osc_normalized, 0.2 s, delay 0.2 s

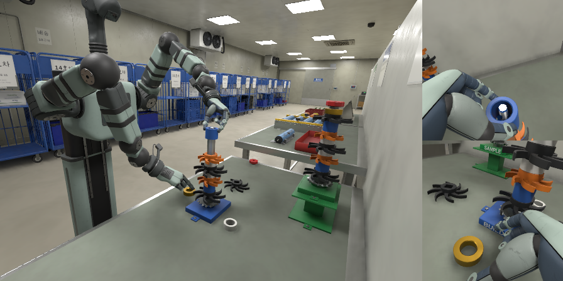R 439 20 52, -1 62 -78, 100 -1 -2, 60, tips 13 -10 103, 13 88 104, 5 36 62, -8 34 55. L 572 7 295, -1 -62 -79, -100 0 1, 25, tips 13 -11 105, 13 -60 105, 5 -38 52, -8 -36 47. Base. Camera 858 -573 437, -43 86 -27, 89 46 4

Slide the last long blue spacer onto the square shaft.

[0.000, 0.000, 0.000, 0.000, 0.000, 0.000, -0.50, 0.000, 0.000, 0.000, 0.000, 0.000, 0.000, 0.000, 0.000, 0.000, 0.000, 0.000, 0.000, -0.003, -0.001, -0.103, 0.000, 0.000, 0.000, 0.76, 0.000, 0.000, 0.000, 0.000, 0.000, 0.000, 0.000, 0.000, 0.000, 0.000, 0.000, 0.000, 0.000, 0.000, 0.000]
